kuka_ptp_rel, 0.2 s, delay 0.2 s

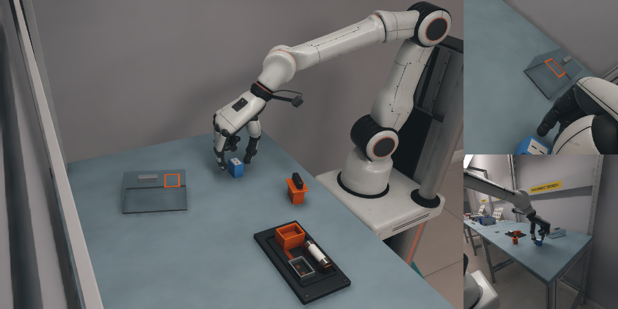R joints 17 -17 126 5 42 -36, 513 -80 47, 0 0 -100, 100 -3 0, 31, tips 22 30 176, 22 103 178, 9 62 106, -14 57 94, -31 55 85. Torso joints 346. Base. Camera 1013 763 702, -42 -73 -54, -88 48 3

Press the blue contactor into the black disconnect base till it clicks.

PTP_REL {A1 0.10, A2 -0.02, A3 0.15, A4 0.51, A5 -0.24, A6 -0.31}
GRIP(22.1)
SET_thumb({thumb_x -0.3, thumb_y 2.5, thumb_z 0.0})
SET_index({index_x -0.3, index_y -3.4, index_z 0.0})
